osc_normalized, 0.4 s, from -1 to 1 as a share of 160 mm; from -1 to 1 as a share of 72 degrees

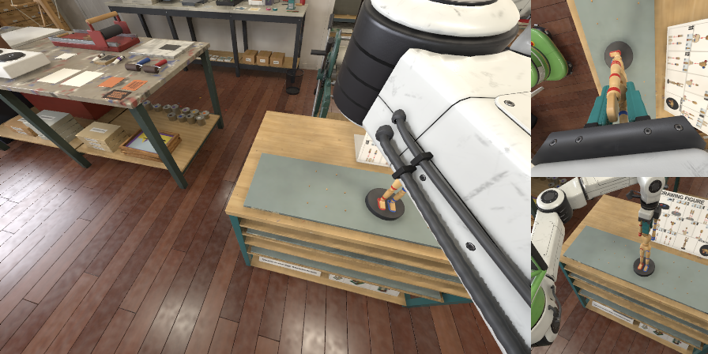R 834 -225 1164, 1 0 -100, 97 -24 1, 25. Base. Camera 518 194 1421, 62 -1 -79, -1 -100 0

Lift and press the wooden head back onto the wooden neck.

[-0.001, 0.000, -0.035, 0.000, 0.000, 0.000, 1.00, 0.000, 0.000, 0.000]
